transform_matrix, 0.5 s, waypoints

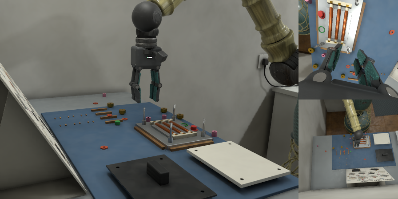R 790 -248 119, -1 0 -100, 97 -24 -1, 46. Base. Camera 1327 524 342, -56 -79 -24, -82 57 3
matrix: 0.235 0.972 -0.013 0.790 0.972 -0.235 0.002 -0.248 -0.001 -0.014 -1.000 0.119; gripper: 0.046
base: 0.000 0.000 0.000

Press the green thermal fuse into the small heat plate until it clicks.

matrix: 0.293 0.956 -0.009 0.847 0.956 -0.293 0.002 -0.311 -0.001 -0.009 -1.000 0.118
